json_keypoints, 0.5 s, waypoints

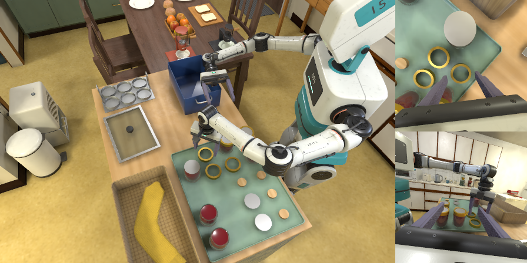R 505 -11 183, -29 95 -8, 96 29 0, 104. L 561 191 61, 0 0 -100, 95 -31 0, 86. Base. Camera 553 795 1068, 4 -57 -82, -100 -8 0
{"right": {"points": [540.3, -124.8, 192.7, 445.8, -28.7, 182.6, 564.7, 7.7, 182.7]}, "left": {"points": [561.4, 191.2, 181.2, 611.6, 174.8, 61.3, 511.3, 207.6, 61.2]}, "base": [0.0, 0.0, 0.000]}

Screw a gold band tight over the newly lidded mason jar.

{"left": {"points": [560.8, 192.1, 139.8, 611.0, 175.7, 19.8, 510.7, 208.5, 19.8]}}
